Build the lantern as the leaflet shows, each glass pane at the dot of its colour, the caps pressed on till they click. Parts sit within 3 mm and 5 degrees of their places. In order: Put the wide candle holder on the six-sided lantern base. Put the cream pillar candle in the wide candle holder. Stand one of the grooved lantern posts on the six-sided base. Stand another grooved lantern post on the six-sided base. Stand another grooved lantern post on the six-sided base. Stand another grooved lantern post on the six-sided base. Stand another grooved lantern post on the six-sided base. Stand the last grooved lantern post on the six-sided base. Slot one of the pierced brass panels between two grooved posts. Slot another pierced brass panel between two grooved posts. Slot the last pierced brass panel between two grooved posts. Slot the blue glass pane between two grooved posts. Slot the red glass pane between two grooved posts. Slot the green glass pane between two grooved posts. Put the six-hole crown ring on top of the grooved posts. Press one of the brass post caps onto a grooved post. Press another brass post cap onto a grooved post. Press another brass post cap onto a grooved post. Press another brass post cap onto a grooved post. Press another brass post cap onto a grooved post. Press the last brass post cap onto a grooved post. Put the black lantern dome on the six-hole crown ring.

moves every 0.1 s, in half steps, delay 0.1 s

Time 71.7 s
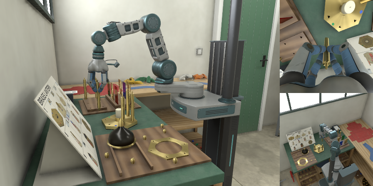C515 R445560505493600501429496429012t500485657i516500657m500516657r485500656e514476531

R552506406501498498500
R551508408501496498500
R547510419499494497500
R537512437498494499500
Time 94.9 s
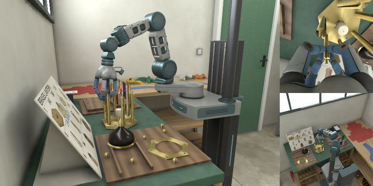C515 R455567491488599488500487401011t500484656i516500657m500514656r486500657e520474532

hold
hold
hold
hold
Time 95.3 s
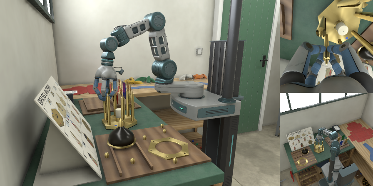C515 R455567491489599488500488401012t500484656i516500657m500514656r486500657e520474532

hold
R500500500t500517491i471501481m499473482r529501481
Rt500506497i488500494m500489494r512500494
R501500503t500499500i501500500m500501500r499500500
Rt500497500i503500500m500503500r497500500
hold
R500502500
R500500500t500497500i503500500m500502500r497500500
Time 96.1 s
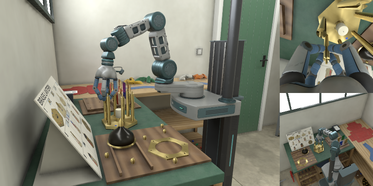C515 R455567492489599488500488401018t500481656i519500657m500518657r483500657e520474532

R500488500t500499500m500502500
R500474500i502500500r498500500
R500458500i502500500m500502500r497500500
R500446500t500499500i501500500r498500500
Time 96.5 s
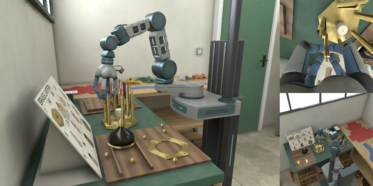C515 R455565492489599488500488401021t500480656i521500657m500519657r480500657e521473533

R501446511500502500500t500499501m500502501
R500452523501504498500t500498501
R499456551501508498500r499500500
R499458576500510500500m500501500
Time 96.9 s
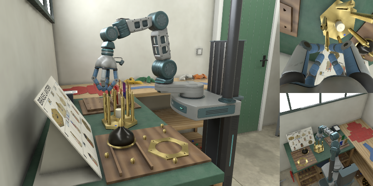C515 R455554494489599488499488401024t500478657i522500657m500522657r478500657e524472535

R498468597499512502500
R497482607498512499500
R496500609498514499500
R496510611500514500500
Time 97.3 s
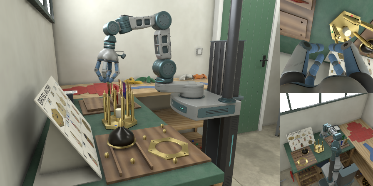C515 R455547516487598488489487401026t500478657i522500657m500522657r477500657e531471546

R496514611500514500500
R494514608499512502500
R496516609499514502500
R498514609502514501500
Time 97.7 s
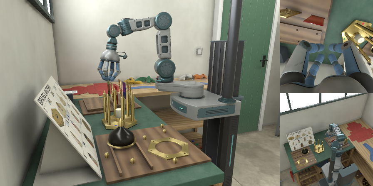C515 R454550539485598489480486403026t500478657i522500657m500522657r477500657e534471554

R498514609502514501500
R496516609500516500500
R496518602500518500500
R498516592502518501500
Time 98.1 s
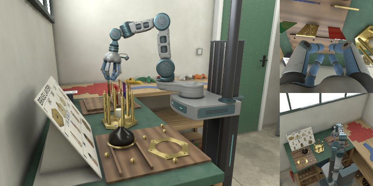C515 R453553560484598490471486405026t500478657i522500657m500522657r477500657e533472559

R499516565502514501500
R500514538500508500500
R500510517
hold
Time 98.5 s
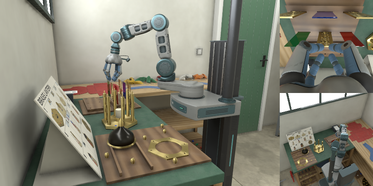C515 R453556574483598492461486409026t500478657i522500657m500522657r477500657e531472564

R500500500
hold
hold
R501512498501502503500
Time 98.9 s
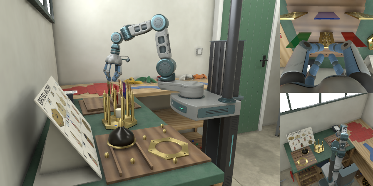C515 R453557575483598492461486409026t500478657i522500657m500522657r477500657e531472564

R501526498
R501544498
R501558498t500504500i496500500m500496500r504500500
R501552498m500495500
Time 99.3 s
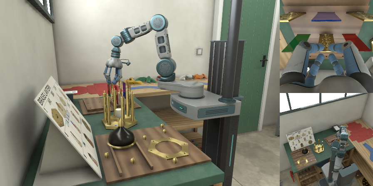C515 R453564575482598493461486409026t500478657i522500657m500522657r477500657e530472564

R500536500t500505500i495500500r504500500
R500518500t500505500i495500500m500495500r504500500
R500506500t500505500i495500500m500495500r504500500
Rt500505500i495500500m500495500r504500500
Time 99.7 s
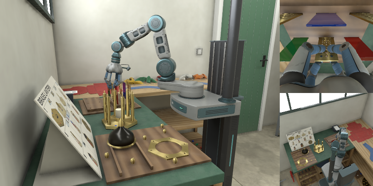C515 R453571575482598493461486409012t500485657i516500657m500516657r483500657e526473565

R500500500t500505500i495500500m500495500r504500500
Rt500499500i499500500m500500499r505500500
Rt500504498i494500497m500493496r506500497
Rt500514491i479500486m500477486r521500487
R500490500t500524485i466500475m500465476r532500476
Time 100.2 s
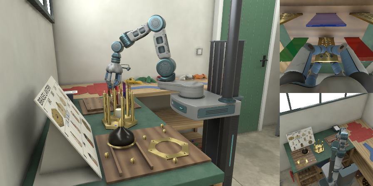C515 R453571575482598493461486409008t500487657i513500657m500514657r486500657e527473565

R500476500t500525482i463500471m500463471r535500472
R500460500t500524483i465500472m500464472
R499450497t500524484
R497436490t500523485
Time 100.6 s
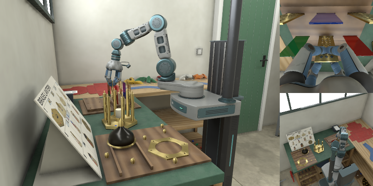C515 R453564575482598493461486409003t500490656i511500656m500511656r489500656e529472564

R496422480500498500500r533500474
R492416461
R490416444501500498500
R489426427
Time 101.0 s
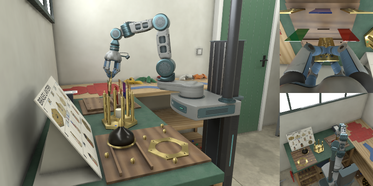C515 R452549569482598493461486409002t500489656i511500656m500511656r489500656e533472561

R495436416499500497500
R500446409499502497500
R506456405
R509464400501502498500
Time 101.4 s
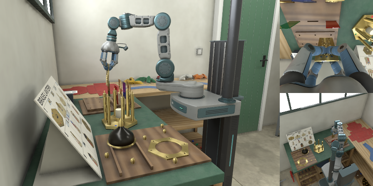C515 R451536551484598493460487409002t500489656i511500656m500511656r489500656e533471555

R514470399501502496500
R514474397
R514478397e497500472
R514480397501502498500e495500471
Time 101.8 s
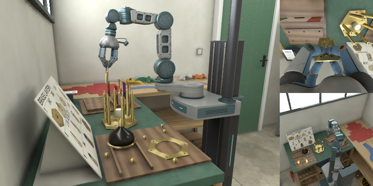C515 R454530529485599494459488410002t500489656i511500656m500511656r489500656e534471548

R514482397e492500463
R513486395e490500454
R513490395500498500500
R511494396500496500500
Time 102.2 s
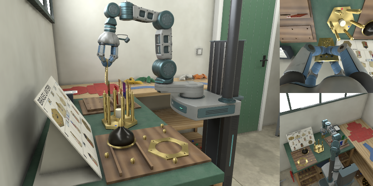C515 R457526507486599495458489410002t500489656i511500656m500511656r489500656e532471540

R508498399500496500500
R505504413500494500500
R505508432500494500500
R504510459
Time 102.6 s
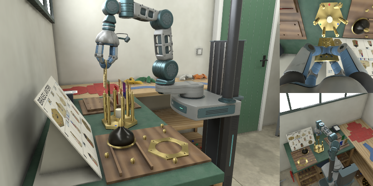C515 R459527486487599494461490408002t500489656i511500656m500511656r489500656e528472526

R502510482
R499508496
hold
hold
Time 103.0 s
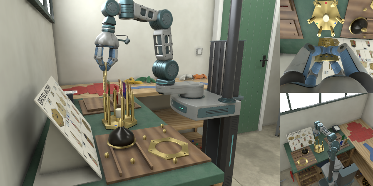C515 R459529483486599494462489408002t500489656i511500656m500511656r489500656e528472525

R502498501
hold
hold
R498504499500500494500
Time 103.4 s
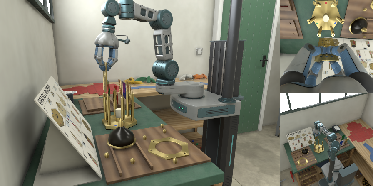C515 R459529483486599494462489408002t500489656i511500656m500511656r489500656e528472525

R499510504500500487500
R498518506501500490500
R501522504
R503514497
